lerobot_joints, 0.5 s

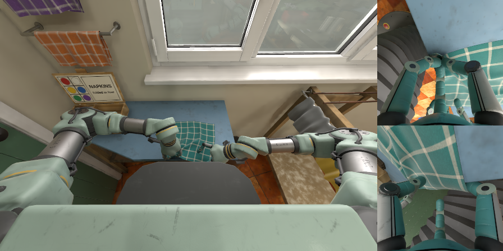R joints 60 50 -105 127 -144 37 56, 325 -64 10, 9 67 -74, -91 -25 -34, 55, tips 0 -38 146, 29 17 145, -30 17 145. L joints 66 27 -96 122 -151 106 78, 346 79 14, 0 0 -100, 97 26 0, 1, tips 0 11 144, 7 -2 144, -7 -3 144. Torso joints 375. Base. Head 0 54. Camera 98 -1 619, 58 0 -82, 0 -100 0
{"right_j1.pos": 59.5, "right_j2.pos": 50.4, "right_j3.pos": -104.7, "right_j4.pos": 127.1, "right_j5.pos": -143.6, "right_j6.pos": 36.7, "right_j7.pos": 56.2, "right_grip.pos": 38, "right_thumb_x.pos": 0.0, "right_thumb_y.pos": -37.8, "right_thumb_z.pos": 145.6, "right_index_x.pos": 29.5, "right_index_y.pos": 17.1, "right_index_z.pos": 145.2, "right_middle_x.pos": -29.5, "right_middle_y.pos": 17.1, "right_middle_z.pos": 145.4, "left_j1.pos": 65.5, "left_j2.pos": 27.4, "left_j3.pos": -95.6, "left_j4.pos": 122.2, "left_j5.pos": -151.5, "left_j6.pos": 106.2, "left_j7.pos": 78.0, "left_grip.pos": 1, "left_thumb_x.pos": 0.0, "left_thumb_y.pos": 10.6, "left_thumb_z.pos": 144.0, "left_index_x.pos": 7.1, "left_index_y.pos": -2.2, "left_index_z.pos": 143.7, "left_middle_x.pos": -6.6, "left_middle_y.pos": -3.4, "left_middle_z.pos": 143.8, "t1.pos": 374.9, "forward.pos": 0.0, "left.pos": 0.0, "turn_left.pos": 0.0, "pan.pos": -0.1, "tilt.pos": 54.4}

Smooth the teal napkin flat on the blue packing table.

{"right_j1.pos": 60.5, "right_j2.pos": 51.6, "right_j3.pos": -104.9, "right_j4.pos": 128.1, "right_j5.pos": -142.3, "right_j6.pos": 36.6, "right_j7.pos": 55.3, "right_grip.pos": 33, "right_thumb_x.pos": 0.0, "right_thumb_y.pos": -32.5, "right_thumb_z.pos": 146.4, "right_index_x.pos": 26.1, "right_index_y.pos": 15.2, "right_index_z.pos": 146.6, "right_middle_x.pos": -26.1, "right_middle_y.pos": 15.2, "right_middle_z.pos": 146.8, "left_j1.pos": 65.4, "left_j2.pos": 27.4, "left_j3.pos": -95.7, "left_j4.pos": 122.1, "left_j5.pos": -151.5, "left_j6.pos": 106.1, "left_j7.pos": 77.9, "left_grip.pos": 0, "left_thumb_x.pos": 0.0, "left_thumb_y.pos": -0.2, "left_thumb_z.pos": 138.1, "left_index_x.pos": -8.8, "left_index_y.pos": 4.5, "left_index_z.pos": 133.6, "left_middle_x.pos": 7.6, "left_middle_y.pos": 4.6, "left_middle_z.pos": 133.7, "t1.pos": 374.9, "forward.pos": 0.0, "left.pos": 0.1, "turn_left.pos": 0.0, "pan.pos": -0.1, "tilt.pos": 54.4}
